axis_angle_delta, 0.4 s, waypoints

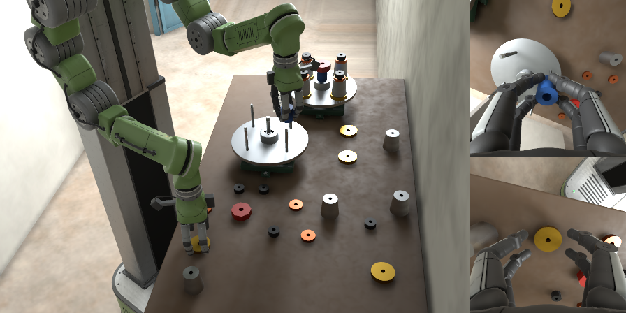R 385 -199 31, 0 0 -100, -69 73 0, 61, tips 19 -38 146, 18 39 146, -18 38 146, -18 -38 146. L 382 169 183, 0 0 -100, 85 -52 0, 4, tips 19 8 146, 18 -12 146, -18 -11 146, -18 9 146. Base. Camera 1071 -732 960, -55 55 -63, 75 65 -8

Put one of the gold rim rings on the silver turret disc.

right position: -0.1 0.0 0.1; gripper: 6.1; thumb: 0.0 0.0 0.0; index: 0.0 0.0 0.0; middle: 0.0 0.1 0.0; ring: 0.0 0.0 0.0
left position: -6.8 0.6 -0.5; rotation: -0.62 0.78 -0.03 0.5; gripper: 0.0; thumb: 0.0 -0.8 -0.4; index: 0.0 1.3 -0.6; middle: 0.0 1.0 -0.4; ring: 0.0 -1.3 -0.6
base: 0.0 0.0 0.0
